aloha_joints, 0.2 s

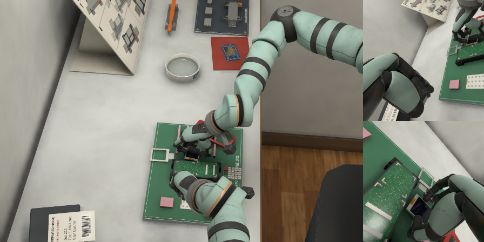R joints 76 51 -77 115 65 -92 114, 513 -106 25, 0 0 -100, 100 1 0, 18, tips 14 18 91, 15 60 92, 5 37 54. L joints 90 73 -80 127 65 -49 68, 490 104 143, 16 -13 -98, -76 62 -21, 0, tips 18 -37 68, 15 -38 104, 5 -37 63. Torso joints 206. Base. Camera 343 795 1185, 14 -65 -75, -97 -23 1
[1.571, 1.279, -1.402, 2.223, 1.140, -0.852, 1.187, 0.00, 0.018, -0.037, 0.068, 0.015, -0.038, 0.104, 0.005, -0.037, 0.063, 1.335, 0.894, -1.339, 2.000, 1.140, -1.600, 1.996, 0.22, 0.014, 0.018, 0.091, 0.015, 0.060, 0.092, 0.005, 0.037, 0.054, 0.206, 0.000, 0.000, 0.000]

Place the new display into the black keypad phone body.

[1.571, 1.279, -1.402, 2.223, 1.139, -0.853, 1.187, 0.00, 0.018, -0.037, 0.068, 0.015, -0.040, 0.104, 0.005, -0.037, 0.063, 1.342, 0.896, -1.335, 2.003, 1.152, -1.606, 1.996, 0.04, 0.013, 0.021, 0.089, 0.015, 0.055, 0.090, 0.005, 0.037, 0.055, 0.206, 0.000, 0.000, 0.000]
